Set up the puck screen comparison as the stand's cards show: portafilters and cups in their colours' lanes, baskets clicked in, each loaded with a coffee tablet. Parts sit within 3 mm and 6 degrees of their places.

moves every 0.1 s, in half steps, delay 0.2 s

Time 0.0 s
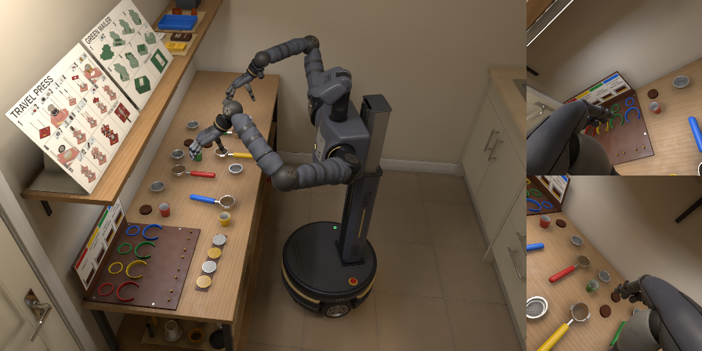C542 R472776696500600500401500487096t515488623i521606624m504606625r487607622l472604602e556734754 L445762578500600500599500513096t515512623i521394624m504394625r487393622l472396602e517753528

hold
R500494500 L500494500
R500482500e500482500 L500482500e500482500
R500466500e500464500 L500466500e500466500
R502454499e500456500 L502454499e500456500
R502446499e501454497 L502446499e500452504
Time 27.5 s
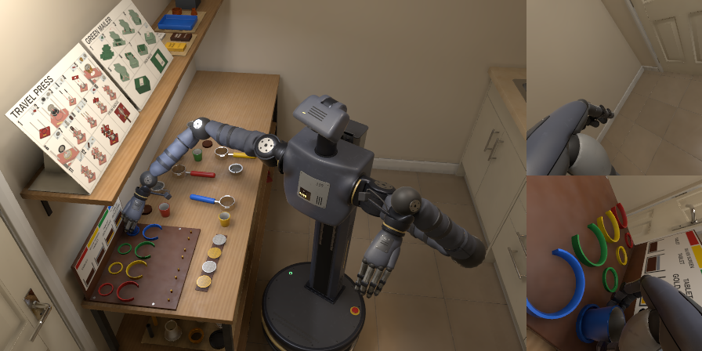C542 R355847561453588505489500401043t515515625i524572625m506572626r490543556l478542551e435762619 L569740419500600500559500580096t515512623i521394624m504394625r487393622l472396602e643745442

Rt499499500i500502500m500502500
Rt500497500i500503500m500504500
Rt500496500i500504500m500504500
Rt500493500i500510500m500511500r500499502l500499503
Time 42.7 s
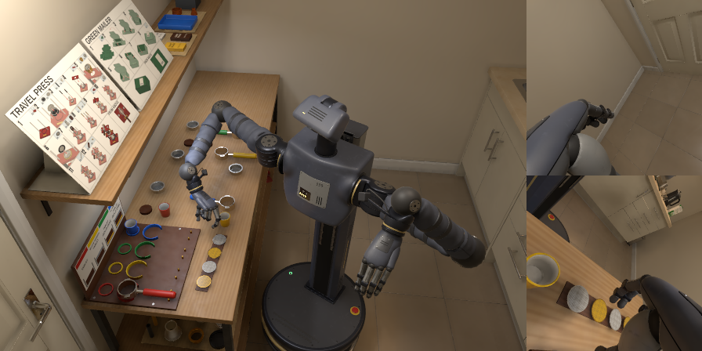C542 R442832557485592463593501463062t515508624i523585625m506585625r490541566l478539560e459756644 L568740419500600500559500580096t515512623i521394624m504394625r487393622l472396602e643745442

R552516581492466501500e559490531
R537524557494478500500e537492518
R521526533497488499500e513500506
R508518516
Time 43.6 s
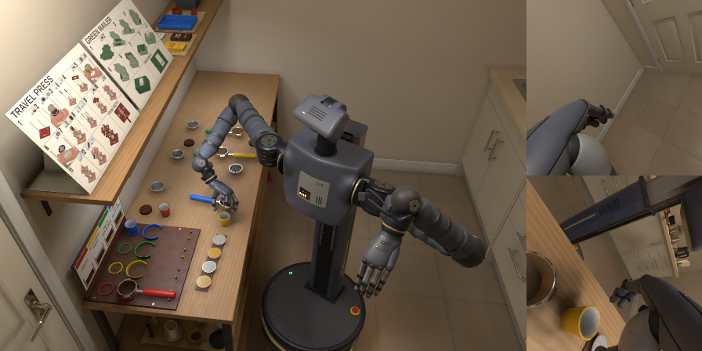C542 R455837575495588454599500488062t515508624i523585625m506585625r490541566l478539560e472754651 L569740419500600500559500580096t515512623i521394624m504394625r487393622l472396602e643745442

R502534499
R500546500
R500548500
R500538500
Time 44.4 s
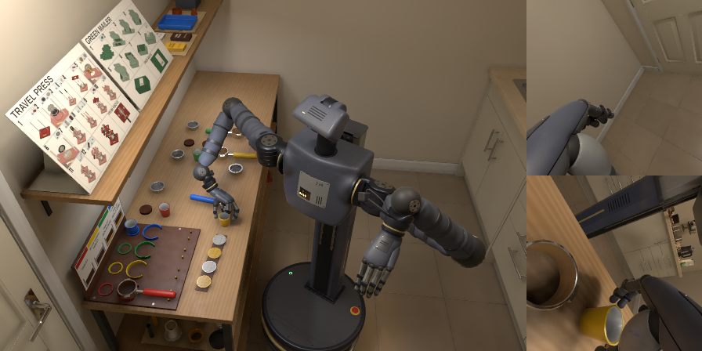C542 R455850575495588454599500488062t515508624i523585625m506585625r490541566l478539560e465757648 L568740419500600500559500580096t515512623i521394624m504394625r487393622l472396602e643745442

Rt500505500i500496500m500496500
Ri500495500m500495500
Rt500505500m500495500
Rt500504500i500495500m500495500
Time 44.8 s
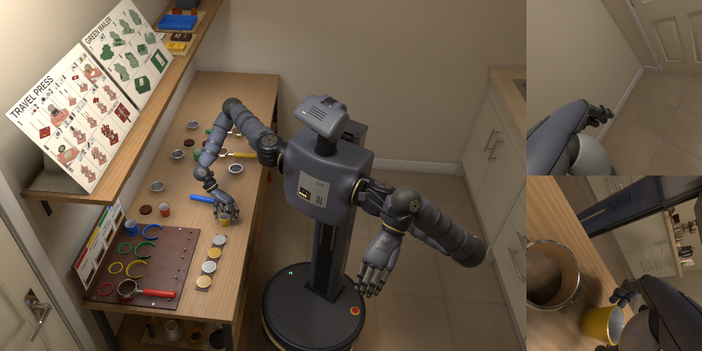C542 R455850575494588454599500488056t515511624i523582625m506582625r490541566l478539560e465757648 L569740419500600500559500580096t515512623i521394624m504394625r487393622l472396602e643745442

Rt500504500i500495500m500495500
Rt500504500i500495500m500495500
Rt500504500i500495500m500495500
Rt500499500i500498500m500498500
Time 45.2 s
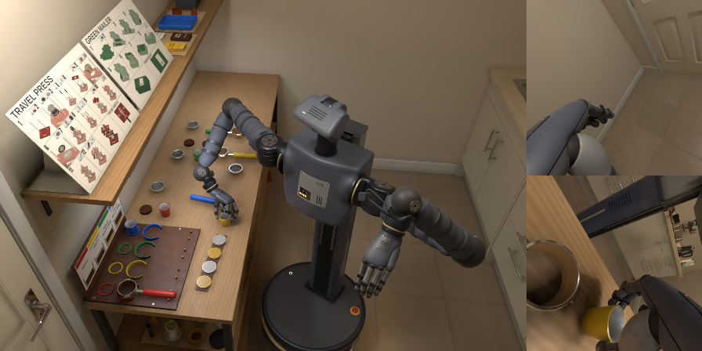C542 R455850575495588454599500488046t515515624i523576626m506577625r490541566l478539560e465757648 L569740419500600500559500580096t515512623i521394624m504394625r487393622l472396602e643745442

Rt500505499r500500499l500500499
Rt500510499i500497499m500497499r500500497l501500497
R500498500t501515498i500495499m500495498
R500488500t501513498i499494499r500500497l501501497
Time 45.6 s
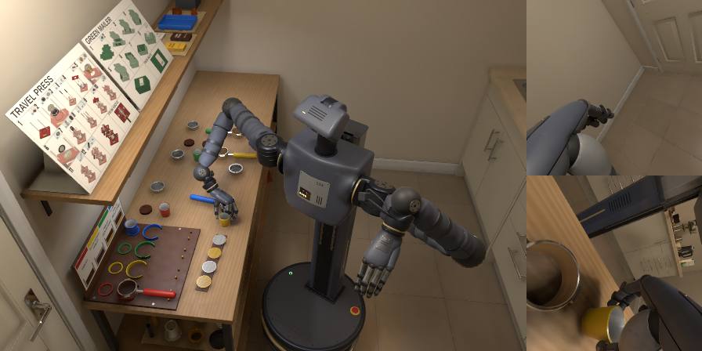C542 R455850575495588454599500488045t515516624i524575626m506576626r490541565l479539559e465757648 L569740419500600500559500580096t515512623i521394624m504394625r487393622l472396602e643745442

R499476498500502500500t501513498i499492499m500493498r500500497l501500497
R490458491500510500500
R474444482500520500500r500500497l500500498
R446448465500534500500r499500497l500500498
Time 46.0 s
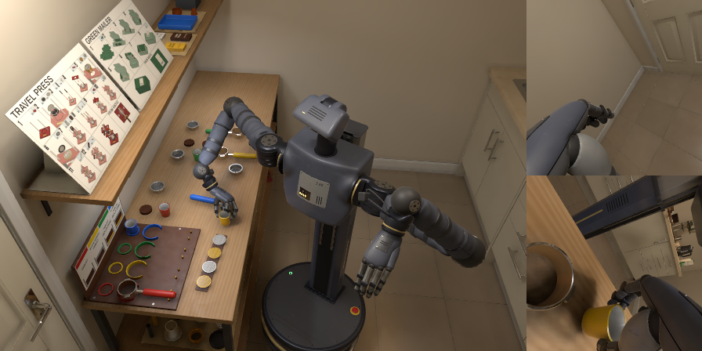C542 R454845574493588454599500485043t515517624i524575625m506575625r491540561l480539555e468755649 L568740419500600500559500580096t515512623i521394624m504394625r487393622l472396602e643745442

R418462448500546500500
R402480439498554501500r500501497l500501498
R398492436498558501500
R400498435500558500500
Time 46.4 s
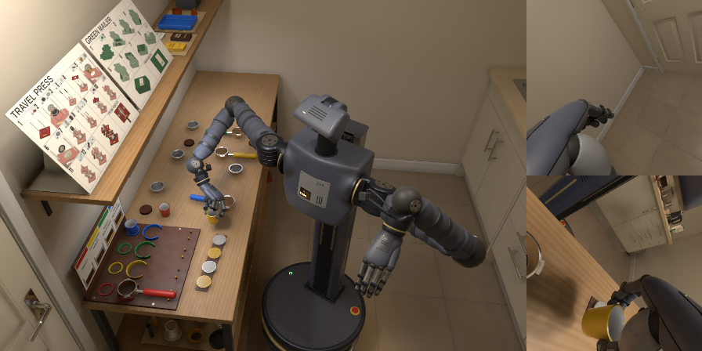C542 R438836564479589458589500455043t515517624i524575625m506575625r490540559l479540553e466756648 L569740419500600500559500580096t515512623i521394624m504394625r487393622l472396602e643745442

R402498435500558500500
R402500435499558503500r499501499l500501499
R400500435499558503500
R400500435501556502500
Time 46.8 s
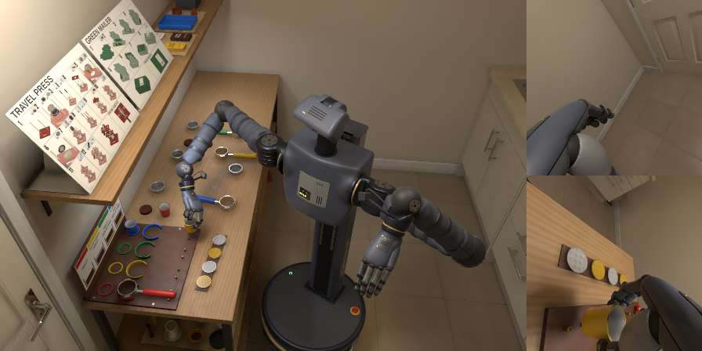C542 R416836551464589471562500422043t515517624i524575625m506575625r490541557l479541552e454757640 L569740419500600500559500580096t515512623i521394624m504394625r487393622l472396602e643745442

R401500437501556502500
R405500438499552503500
R408500439499548503500
R405500438499538503500
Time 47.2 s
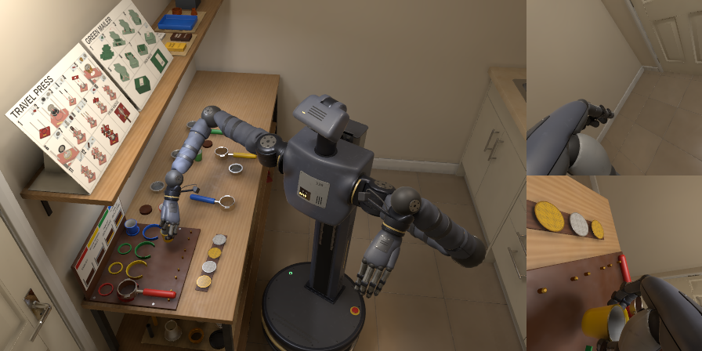C542 R394836538455589488526500403043t515517624i524575625m506575625r490542556l478541551e441757628 L568740419500600500559500580096t515512623i521394624m504394625r487393622l472396602e643745442

R398500436499524503500
R395502438501512502500
R393502438
R397504439
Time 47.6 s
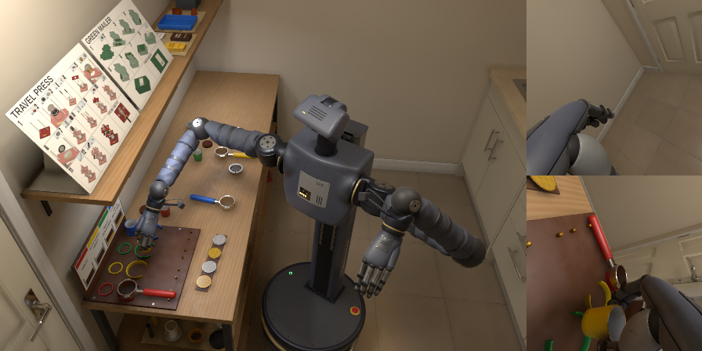C542 R373836525454589497506500400043t515517624i524575625m506575625r490542556l478541551e431763612 L569740419500600500559500580096t515512623i521394624m504394625r487393622l472396602e643745442

R403510443
R426520458
R456528474
R479522489
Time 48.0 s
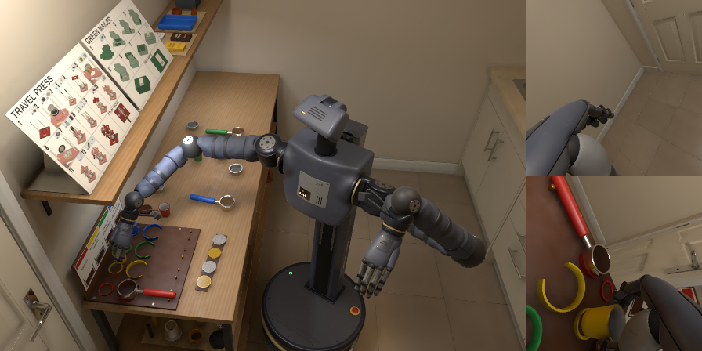C542 R353838513454589497505500400043t515517624i524575625m506575625r490542556l478541551e425771591 L568740419500600500559500580096t515512623i521394624m504394625r487393622l472396602e643745442

R492510497
R498502501
hold
hold
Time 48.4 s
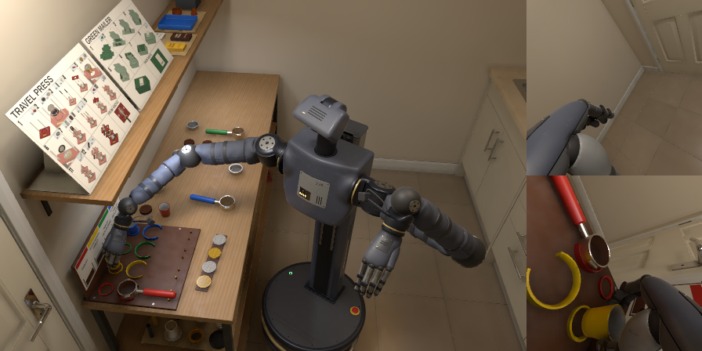C542 R350841512453588497506500400043t515517624i524575625m506575625r490542556l478541551e425773587 L569740419500600500559500580096t515512623i521394624m504394625r487393622l472396602e643745442

R500506500
R496514501
R496518501
R498518501
R500516500
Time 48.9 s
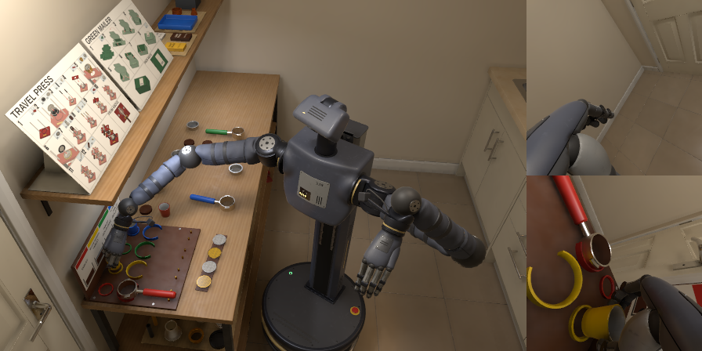C542 R350843512453588497506500400043t515517624i524575625m506575625r490542556l478541551e425775585 L569740419500600500559500580096t515512623i521394624m504394625r487393622l472396602e643745442

R501516502
R501510502
hold
hold
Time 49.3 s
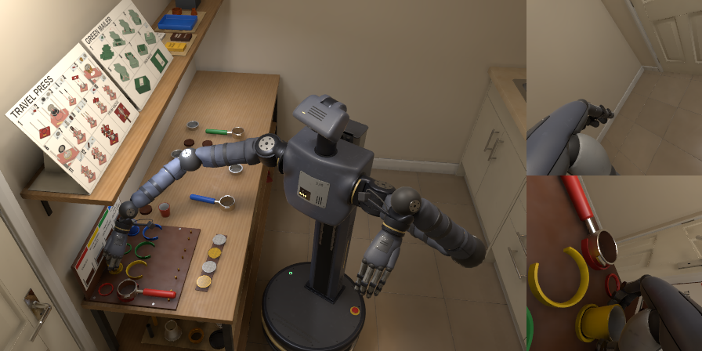C542 R349847512453588497506500400043t515517624i524575625m506575625r490542556l478541551e425777585 L568740419500600500559500580096t515512623i521394624m504394625r487393622l472396602e643745442

hold
Rm500494499r500501499
Rt500506500i500497500m500497500r500501500
Rt500499500i500501500m500501500r500499500
Rt500498500i500502500m500502500r500499500
R500500500t500498500i500503500m500503500
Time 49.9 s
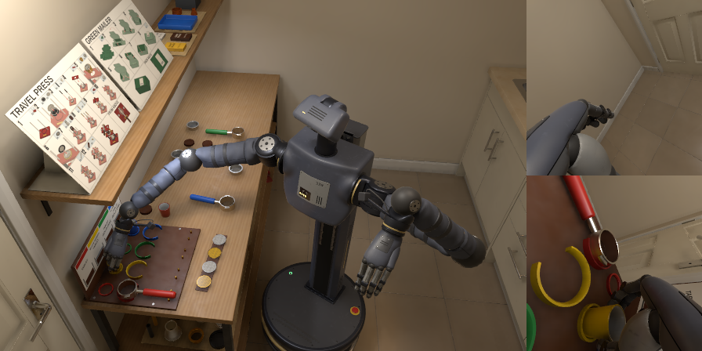C542 R349847512453588497506500400044t515516624i524575626m506575625r490543556l478541551e425777585 L569740419500600500559500580096t515512623i521394624m504394625r487393622l472396602e643745442

Rt500497500i500504500m500504500
Rt500494500i500507500m500507500r500499502l500499501
Rt500495500i500506500r500499506l500499503
Rl501497504
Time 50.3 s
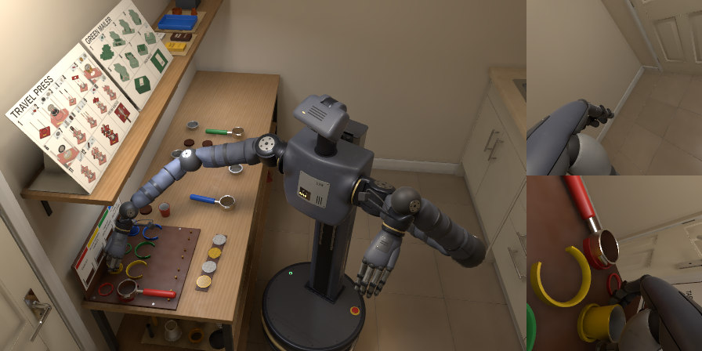C542 R349847512453588497506500400056t515511624i524582626m506582625r490541557l478541551e425777585 L569740419500600500559500580096t515512623i521394624m504394625r487393622l472396602e643745442

Rl501499505
Rr500500502
Rr500500502l500500503
R500498500r500500502
